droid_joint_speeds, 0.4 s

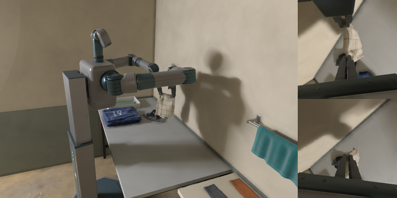R joints 97 26 -100 98 -98 63 -47, 685 -27 328, 30 25 -92, -78 -49 -38, 10. L joints 93 24 -94 113 68 -92 34, 620 76 327, 39 10 -91, -75 -55 -38, 4. Torso joints 835. Base. Camera -331 -1260 900, 49 79 -36, 85 -52 2

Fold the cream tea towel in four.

[0.00, -0.03, 0.00, -0.03, 0.02, 0.01, -0.01, 0.96, 0.00, 0.02, 0.00, 0.00, 0.00, 0.01, -0.01, 0.96, 0.000, 0.016, 0.040, 0.170]
